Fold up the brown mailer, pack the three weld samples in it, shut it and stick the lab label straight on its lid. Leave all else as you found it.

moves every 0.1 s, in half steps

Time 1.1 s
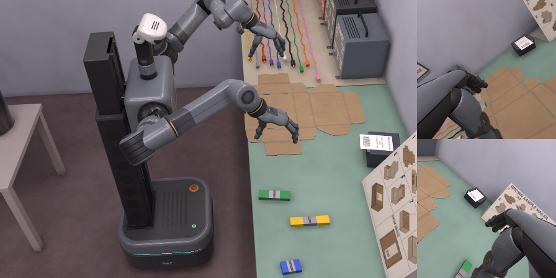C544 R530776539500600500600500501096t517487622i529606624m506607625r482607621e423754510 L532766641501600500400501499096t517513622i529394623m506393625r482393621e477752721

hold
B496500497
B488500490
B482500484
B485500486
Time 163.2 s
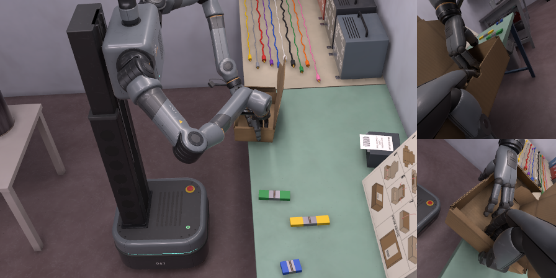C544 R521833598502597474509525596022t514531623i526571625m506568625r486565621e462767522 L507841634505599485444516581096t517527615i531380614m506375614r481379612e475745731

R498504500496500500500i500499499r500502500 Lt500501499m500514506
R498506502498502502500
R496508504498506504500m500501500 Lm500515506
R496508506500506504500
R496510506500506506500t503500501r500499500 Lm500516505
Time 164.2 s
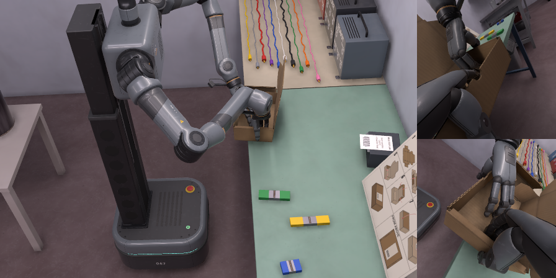C544 R521834599497596473513527595019t517531622i525568623m506566623r486566621e462768523 L508841634506599484444516581096t517530613i531380614m506378615r481379612e475745731

Rt504532486i499483495m500494498 Lt499503498
Rm500494498
Rt505529487i499482494m500492498r500497500 Lt499502499
Rt505525489i499482494
Rt505525489i498481494m500491497r500496500 Lt500501499
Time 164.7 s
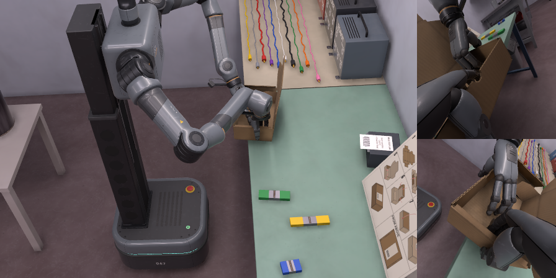C544 R520834598497596472513528595007t516540620i525564623m506563623r486565621e462768523 L508840634506599484443517580096t516533611i531380614m506381616r481379612e474745731

Rt505526488i498481493m500491496r500497500 Lm500512505
Lm500511505
Rt505526487i499482493m500491496r500498500
R500500506
Lm500510504
Rr500495498 Lm500509504
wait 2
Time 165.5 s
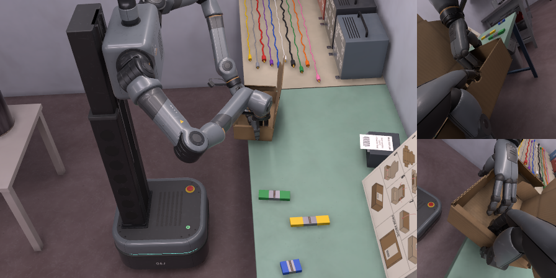C544 R520834598497596472513528595005t516540621i525561623m506561623r486560620e462768523 L508840635507598484443517580096t516535609i531380614m506381616r481379612e474745731

R500498504 Lm500508504
hold
hold
Lm500507503
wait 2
R502498502508500488500t504521491i499485494m500492496r500498500
R502496502513500474500t503517494i499488496m500493497 Lm500506503
R504494500517498468500t503514495i499489497m500494497
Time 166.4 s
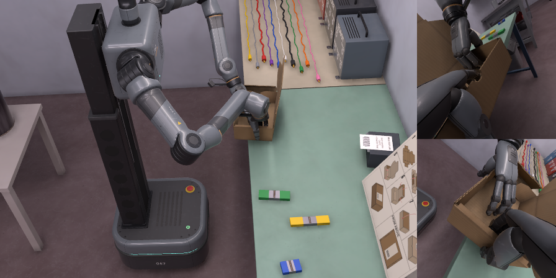C544 R520834598502597476514524596004t516540621i525561623m506561623r486560621e458769520 L508840635506599484443517580096t516535609i531380614m506380616r481379612e474745731

R504494498517498468500t502513495i499492497m500493496 Lt500501500
R504496498517498468500t502513495i500494498m500494497
R504496500515498468500t502514495i500493497m500493497
R504494500511500468500i500494499m500494498
R504496500509500466500t501514496
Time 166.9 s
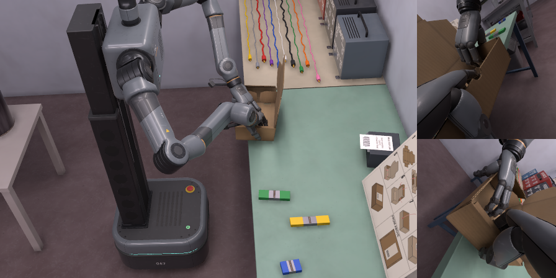C544 R522834598534594491517504598005t517538622i525559623m506559622r486560621e445771514 L508841635506599484442516580096t516532612i531380614m506378615r481379612e475745731

R502496500503498464500i500496499
R502496500497500464500 Lt499504497
R502498502493500464500 Lm500510504
R502498502493500464500i500495499m500493498 Lt499505496
R504498500495500464500 Lm500511504
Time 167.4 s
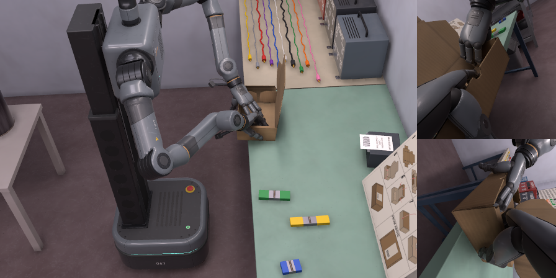C544 R524833598562578490516500599005t517538623i525558623m506559623r486560621e431780516 L509841635506599485442516580096t516533611i531380614m506376615r481379612e475745731

R504500500495500466500t500515495m500493497 Lm500512504
R502502500495502474500 Lt500505496
R500504500496502482500 Lt500504497m500513504
R500506500498500486500 Lt500498503
R500510500498500488500 Lt501495505m500514505
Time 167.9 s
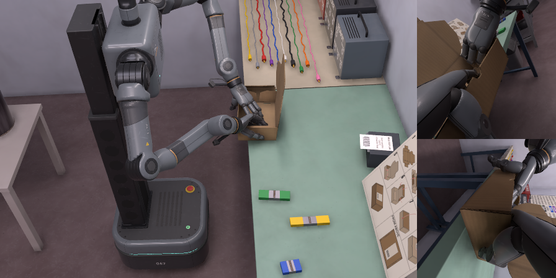C544 R524833598577563487517500599005t517537623i525558624m506559623r486560621e420788522 L509841635506599485442516580096t516533611i531380614m506376615r481379612e475745731

Lt500495504
R502512498500500494500
Lt500499500m500515505
Rt499515494i500497499 Lt500499500
hold
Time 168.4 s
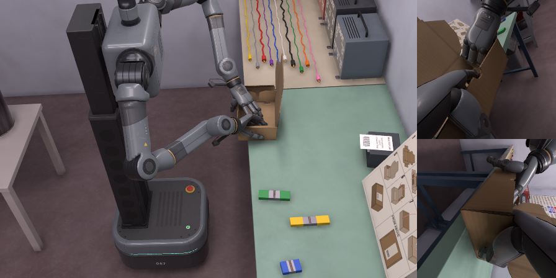C544 R524833598577562487517500598005t517537623i525558624m506559623r486560621e419789523 L508841635506599484442516580096t517528615i531380614m506377615r481379612e475745731

Lt500502499m500516506
Lt500503498
Lm500517506
Lt499502498
R508512498498494492500 Lt499502498
